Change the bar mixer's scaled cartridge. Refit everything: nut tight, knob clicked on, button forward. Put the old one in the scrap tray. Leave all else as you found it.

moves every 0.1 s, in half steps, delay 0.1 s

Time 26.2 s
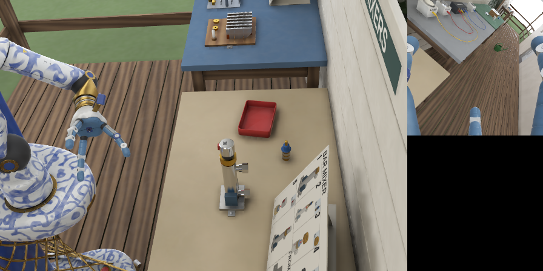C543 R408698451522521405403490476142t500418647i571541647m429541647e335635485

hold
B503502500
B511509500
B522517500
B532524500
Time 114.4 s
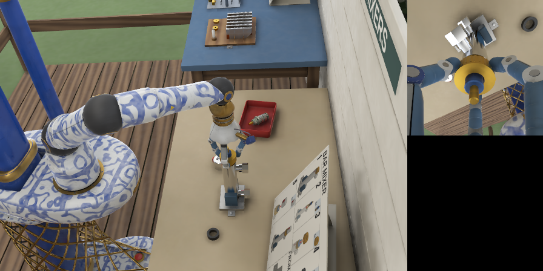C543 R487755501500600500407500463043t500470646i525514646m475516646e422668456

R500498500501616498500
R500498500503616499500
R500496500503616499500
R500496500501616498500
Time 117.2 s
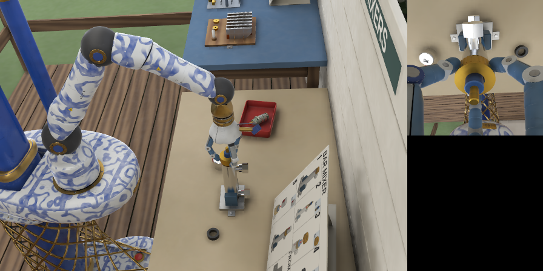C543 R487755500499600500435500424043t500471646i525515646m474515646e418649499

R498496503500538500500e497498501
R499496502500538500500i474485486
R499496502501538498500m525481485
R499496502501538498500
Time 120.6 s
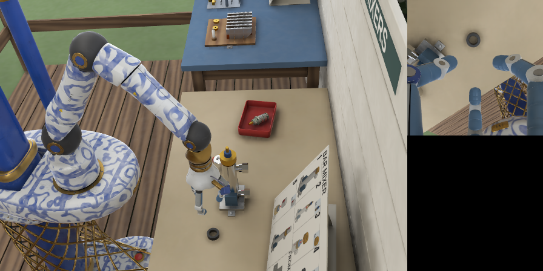C543 R471761465499600500402499479052t500466646i529517647m471517646e415648490

R501582503
R502554501
R502526501
hold
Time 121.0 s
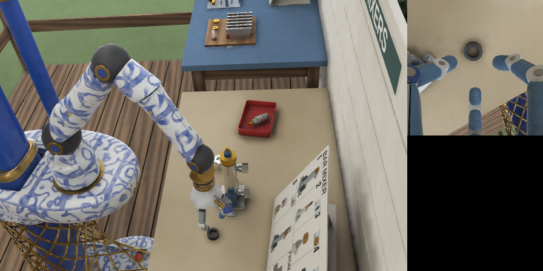C543 R471781465499600500402499480052t500466646i529517647m471517646e425656488

R499500502
hold
R499502502
R501514503
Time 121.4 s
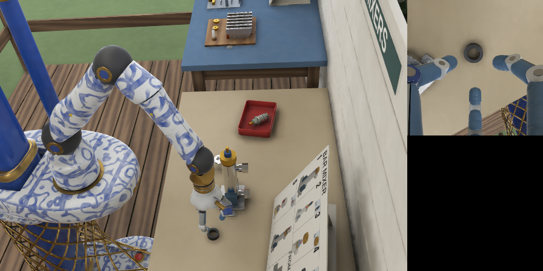C543 R471783465500600499402500480052t500466646i529517647m471517646e425656488

R501530503e513514485
R501546503501500498500e521524480
R499554502t500502500i498499500m502499500
R499552502t500507500i493496500m507496500
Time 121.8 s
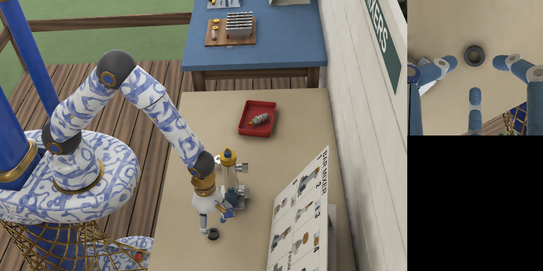C543 R471789465500600500402500480052t500466646i529517647m471517646e428659486

R499546502t500511500i490494500m510494500
R500538500t500503500i499499500m501499500
R500532500t500504499i494496498m506497498
R500518500t500501500i498499500m502499500
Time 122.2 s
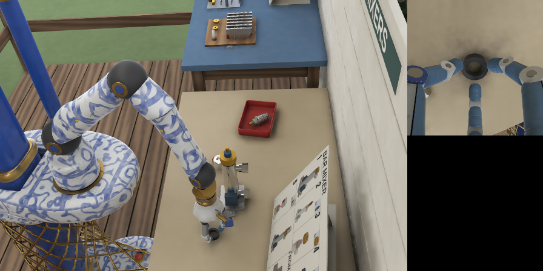C543 R471799466500600500402500480035t500474646i522513647m478513647e434665484

Rt500504500i496498500m503498500
R500500500t500501500i498499500m502499500
Rt500506497i491495495m508495496
Rt500511495i485491492m514492493
Rt500512495i485491492m515491492
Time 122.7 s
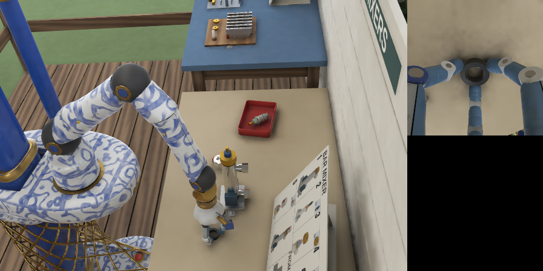C543 R471801466500600500402500480034t500474646i521512646m479512646e435667483

R500498500m514492493
R500482500
R500462500
R497432501502498501500
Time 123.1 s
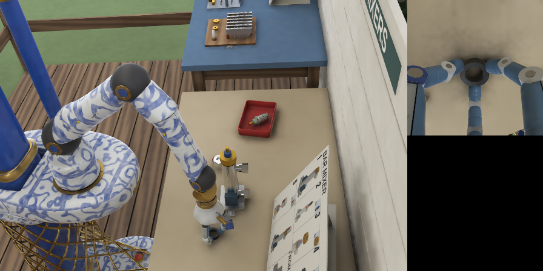C543 R471800466500600500402500480032t500475646i521512646m480511645e434666483

R498408499502496501500
R500386500500494500500
R499376502500492500500
R497372501499490502500
